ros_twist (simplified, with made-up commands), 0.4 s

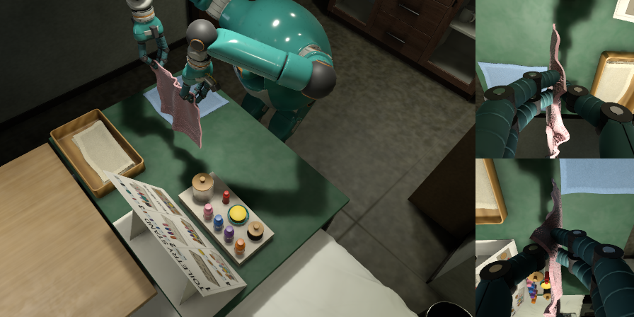R 490 -77 312, 0 18 -98, -100 0 0, 0, tips 0 -8 146, 12 4 147, -12 4 147. L 494 113 312, 1 -18 -98, 100 -3 1, 0, tips 0 9 146, 12 -3 146, -12 -4 147. Base. Camera 942 719 1057, -43 -40 -81, -73 68 5

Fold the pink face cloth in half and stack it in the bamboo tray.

right_twist: {linear: {x: 0.000, y: -0.003, z: 0.000}, angular: {x: 0.00, y: 0.00, z: 0.00}}
right_gripper: {position: 0.000}
right_thumb: {thumb_x: 0.000, thumb_y: 0.000, thumb_z: 0.000}
right_index: {index_x: 0.000, index_y: 0.000, index_z: 0.000}
right_middle: {middle_x: 0.000, middle_y: 0.000, middle_z: 0.000}
left_twist: {linear: {x: -0.001, y: 0.002, z: 0.000}, angular: {x: 0.00, y: 0.00, z: 0.00}}
left_gripper: {position: 0.000}
left_thumb: {thumb_x: 0.000, thumb_y: 0.000, thumb_z: 0.000}
left_index: {index_x: 0.000, index_y: 0.000, index_z: 0.000}
left_middle: {middle_x: 0.000, middle_y: 0.000, middle_z: 0.000}
cmd_vel: {linear: {x: 0.000, y: 0.000}, angular: {z: 0.000}}
